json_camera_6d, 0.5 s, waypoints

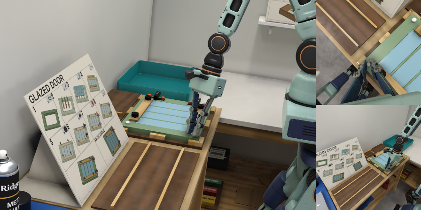R 114 76 1645, -28 95 14, -73 -30 61, 13. Base. Camera 1534, 9 -93 -35
{"arm": {"position": [0.114, 0.076, 1.645], "rotation": [-0.623, -0.065, -0.779, -0.731, -0.305, 0.610], "gripper": 0.013}, "base": [0.000, 0.000, 0.000]}

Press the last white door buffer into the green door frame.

{"arm": {"position": [0.114, 0.076, 1.645], "rotation": [-0.623, -0.065, -0.779, -0.731, -0.306, 0.610], "gripper": 0.029}, "base": [0.000, 0.000, 0.000]}
